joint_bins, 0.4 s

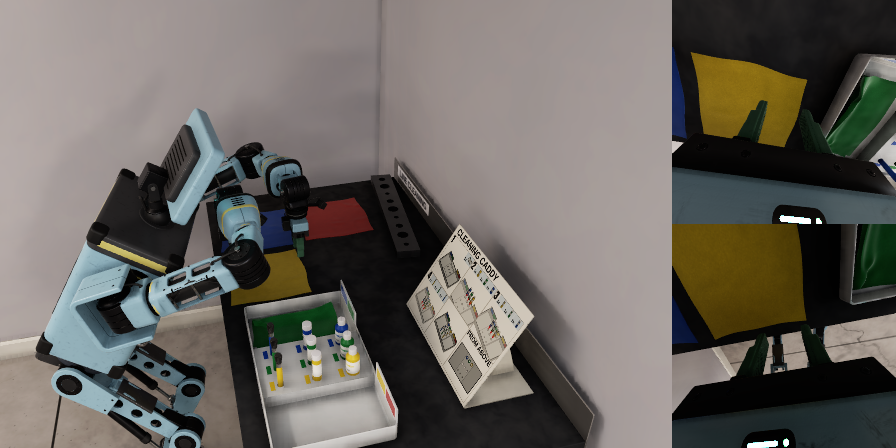R joints 139 2 -83 108 -71 92 -85, 327 69 139, 0 0 -100, 21 -98 0, 46. L joints 139 28 -91 95 -74 95 -100, 511 109 139, 0 0 -100, 21 -98 0, 46. Torso joints 341. Base. Camera 561 -1499 1216, 4 85 -53, 100 -5 -2

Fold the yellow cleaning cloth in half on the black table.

128 128 128 128 128 128 128 107 128 128 128 128 128 128 128 107 128 110 167 128
